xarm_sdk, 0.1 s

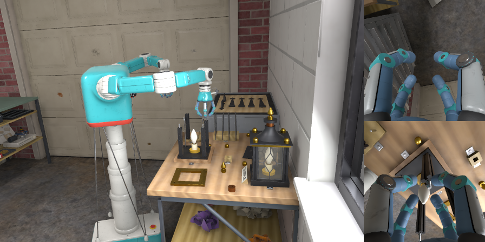R 510 -290 211, -1 0 -100, -26 -97 0, 32, tips 0 -23 123, 22 0 123, 0 23 123, -22 0 123. L 361 230 221, 0 1 -100, -99 -16 0, 41, tips 0 27 123, 26 0 123, 0 -27 123, -27 0 123. Base. Camera 158 -1732 645, 15 94 -30, 98 -17 -6
right.set_servo_cartesian([509.9, -289.6, 211.3, 179.8, 0.6, -15.2])
right.set_gripper_position(215)
right.move_thumb(0.0, -22.7, 122.9)
right.move_index(22.4, 0.0, 123.0)
right.move_middle(0.0, 22.7, 123.0)
right.move_ring(-22.2, 0.0, 122.7)
left.set_servo_cartesian([361.2, 229.7, 220.6, -179.9, 0.3, -80.9])
left.set_gripper_position(273)
left.move_thumb(0.0, 27.0, 122.9)
left.move_index(26.1, 0.0, 123.2)
left.move_middle(0.0, -26.9, 123.2)
left.move_ring(-27.1, 0.0, 122.8)
base.move(0.0, 0.0, 0.0)

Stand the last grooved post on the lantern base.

right.set_servo_cartesian([502.4, -270.2, 220.8, 179.8, 0.7, -5.7])
right.set_gripper_position(214)
right.move_thumb(0.0, -22.8, 122.9)
right.move_index(22.0, 0.0, 123.3)
right.move_middle(0.0, 22.8, 123.1)
right.move_ring(-22.4, 0.0, 122.8)
left.set_servo_cartesian([361.0, 229.7, 220.6, -179.8, 0.3, -80.9])
left.move_thumb(0.0, 27.0, 123.3)
left.move_index(25.6, 0.0, 122.8)
left.move_middle(0.0, -26.8, 123.2)
left.move_ring(-27.3, 0.0, 123.0)
